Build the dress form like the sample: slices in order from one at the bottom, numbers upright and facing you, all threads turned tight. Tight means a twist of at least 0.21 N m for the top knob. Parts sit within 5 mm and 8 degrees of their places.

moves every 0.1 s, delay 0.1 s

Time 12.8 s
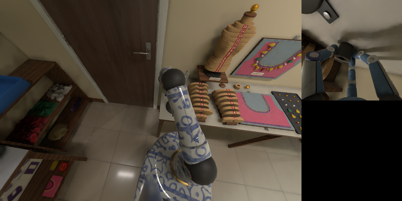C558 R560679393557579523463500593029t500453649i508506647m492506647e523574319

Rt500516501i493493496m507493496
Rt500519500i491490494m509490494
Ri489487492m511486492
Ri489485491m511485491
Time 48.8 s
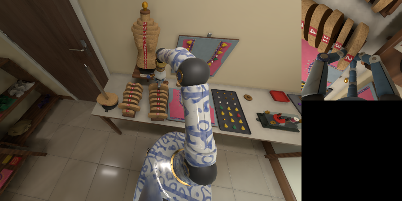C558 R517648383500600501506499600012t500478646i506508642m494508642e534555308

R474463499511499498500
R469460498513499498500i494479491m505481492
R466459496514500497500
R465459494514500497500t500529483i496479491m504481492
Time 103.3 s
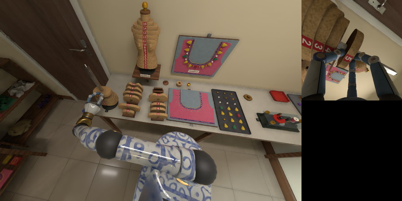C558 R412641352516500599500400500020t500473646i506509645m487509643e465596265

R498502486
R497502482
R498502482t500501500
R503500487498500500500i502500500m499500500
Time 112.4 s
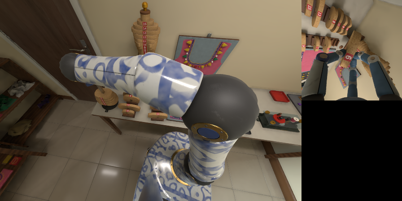C558 R459589345513572568506431572011t500476647i507505645m496507641e523533268

R464484507519499499500
R463484507520499499500
R463486506520500498500t499530484m511482487
R463488505519500498500
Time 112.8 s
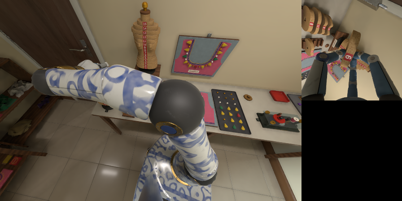C558 R442581349515549586505413549011t500476647i508505645m497507641e510539271

R463490504519499498500
R464494503519499498500
R464500502519499498500i491480490m510481487
R465506501518499498500
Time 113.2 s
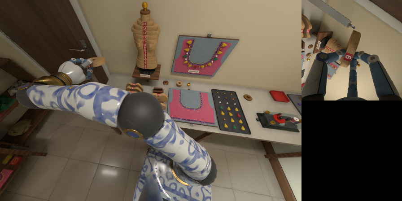C558 R424576351516520597502402520011t500476647i508505645m497507641e490553271

R471509500515499498500
R480509499510499498500
R489506499506499499500t499530483i491481490m509480487
R496503500
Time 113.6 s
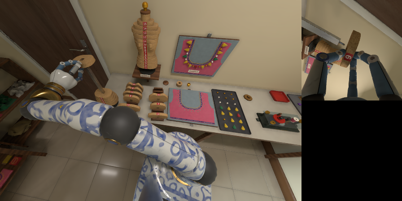C558 R414578351516503599500400503011t500476647i508505645m497506641e482563270

hold
hold
Ri492482491m508479487
hold
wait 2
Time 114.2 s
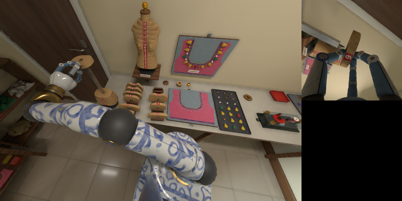C558 R412579351515500599500400500011t500476647i508505645m497506641e480564270

R501500501501499503500
R503501501501498506500
R504501501500497507500
R503502501500498507500
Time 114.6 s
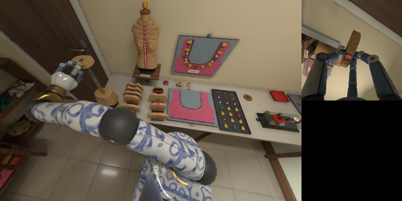C558 R413579351513500599506400499011t500476647i508505645m497506641e481563270

R502508501500499506500
R501514501500499504500
R501516501m507479488
R501517500
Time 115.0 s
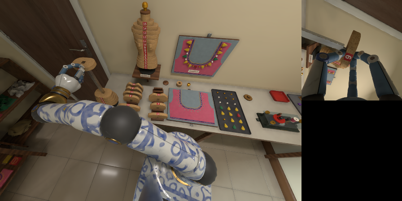C558 R413584352511501599513401499011t500476647i508505645m497506641e482562271

R501517500
R501515500
R500508501
hold
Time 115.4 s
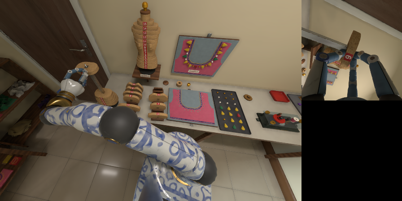C558 R414590352511501599513401499011t500476647i508505645m497506641e482563271

hold
hold
Rt500531482m506479488
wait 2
R501500500t500517493i494493496m504490495
R501501500t500499500i500499500m501500500
Ri501500500m499500500
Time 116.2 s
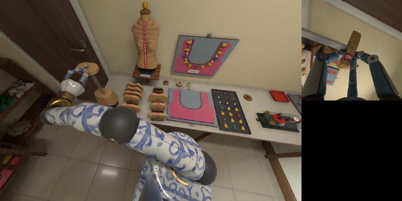C558 R414590352511501599513401499011t500476647i508505645m497507641e481563271

Rt500498500i502500500m499501500
Rt500499500i502501500m498501500
R500501500t500498500i502501500m497501500
R500506500t500494499i511506500m487505503
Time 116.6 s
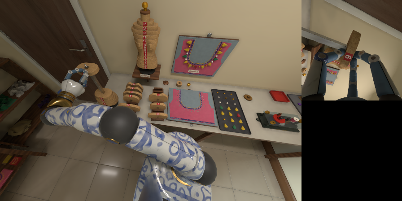C558 R414591352511501599513401499016t500473647i510506646m495508641e481564271

R500512500500500499500i513507500m484505504
R500523500500500498500t500497499m486504504
R500532500500500497500i507503501m491502503
R501541500500500496500t500501500
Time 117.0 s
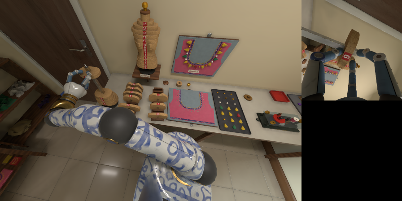C558 R414597352511501599512401499037t500467646i521512646m482512645e480566271

R501548500500500496500
R501550501500500496500
R501550500500500496500m499501500
R500545500499500496500e490527506
